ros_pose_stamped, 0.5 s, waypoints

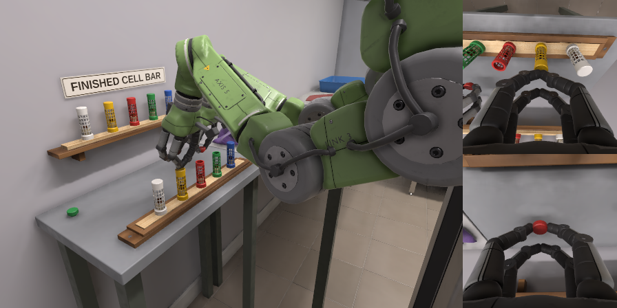R 588 -130 879, 35 1 -94, -1 100 0, 17, tips 19 -16 146, 18 17 146, -18 6 141, -18 -3 141. L 485 74 924, 34 0 -94, -1 100 0, 0, tips 18 5 144, 18 -4 145, -18 -5 145, -18 4 145. Base. Camera 29 509 1191, 51 -77 -38, -83 -55 -1
right_pose: {position: {x: 0.5878, y: -0.1297, z: 0.8791}, orientation: {x: -0.005, y: 0.984, z: 0.002, w: 0.176}}
right_gripper: {position: 0.0171}
right_thumb: {thumb_x: 0.0189, thumb_y: -0.0159, thumb_z: 0.1455}
right_index: {index_x: 0.0184, index_y: 0.0172, index_z: 0.1459}
right_middle: {middle_x: -0.0184, middle_y: 0.0057, middle_z: 0.1412}
right_ring: {ring_x: -0.0184, ring_y: -0.0033, ring_z: 0.1407}
left_pose: {position: {x: 0.4849, y: 0.0742, z: 0.9238}, orientation: {x: -0.006, y: 0.985, z: 0.001, w: 0.173}}
left_gripper: {position: 0.0000}
left_thumb: {thumb_x: 0.0179, thumb_y: 0.0048, thumb_z: 0.1444}
left_index: {index_x: 0.0184, index_y: -0.0042, index_z: 0.1446}
left_middle: {middle_x: -0.0184, middle_y: -0.0046, middle_z: 0.1451}
left_ring: {ring_x: -0.0184, ring_y: 0.0045, ring_z: 0.1451}
base: {forward: 0.0000, left: 0.0000, turn_left: 0.000}

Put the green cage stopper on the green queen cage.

right_pose: {position: {x: 0.5161, y: -0.0383, z: 0.9258}, orientation: {x: -0.005, y: 0.985, z: 0.002, w: 0.173}}
right_gripper: {position: 0.0021}
right_thumb: {thumb_x: 0.0187, thumb_y: 0.0225, thumb_z: 0.1208}
right_index: {index_x: 0.0184, index_y: -0.0341, index_z: 0.1063}
right_middle: {middle_x: -0.0184, middle_y: -0.0313, middle_z: 0.1110}
right_ring: {ring_x: -0.0184, ring_y: 0.0329, ring_z: 0.1106}
left_pose: {position: {x: 0.5429, y: 0.1297, z: 0.9210}, orientation: {x: -0.005, y: 0.978, z: 0.003, w: 0.207}}
left_gripper: {position: 0.0327}
left_thumb: {thumb_x: 0.0189, thumb_y: 0.0247, thumb_z: 0.1465}
left_index: {index_x: 0.0184, index_y: -0.0241, index_z: 0.1466}
left_middle: {middle_x: -0.0184, middle_y: -0.0249, middle_z: 0.1469}
left_ring: {ring_x: -0.0184, ring_y: 0.0248, ring_z: 0.1469}
base: {forward: 0.0001, left: -0.0001, turn_left: 0.000}
